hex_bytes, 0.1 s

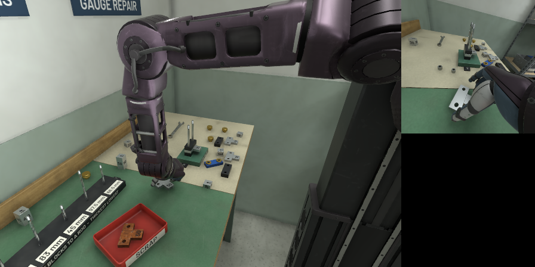R -102 461 571, -34 88 32, 69 0 73, 51, tips 12 -4 105, 12 83 106, 5 37 62, -8 34 55, -18 32 50. Base. Camera 1344, 1 47 88, 100 -2 0

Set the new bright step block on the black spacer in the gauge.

80D8138068008008005CA800800800800800800800800800800800800800800800800800800
